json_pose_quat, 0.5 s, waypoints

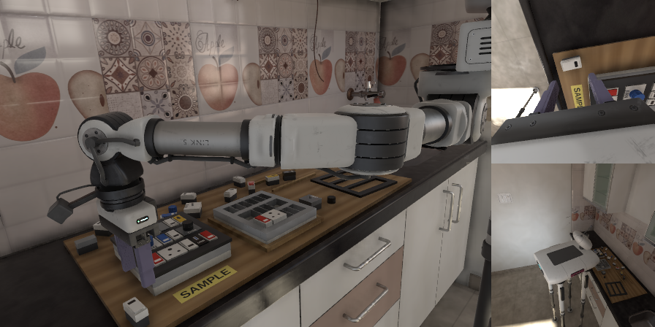R 640 522 923, -1 -1 -100, 98 -20 -1, 57. Base. Camera 223 789 1219, 55 -79 -27, -83 -55 -7
{"arm": {"position": [0.640, 0.522, 0.923], "rotation": [0.002, 0.774, 0.633, -0.008], "gripper": 0.057}, "base": [0.000, 0.000, 0.000]}

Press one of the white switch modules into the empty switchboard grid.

{"arm": {"position": [0.643, 0.534, 0.898], "rotation": [-0.002, 0.772, 0.635, -0.007]}}
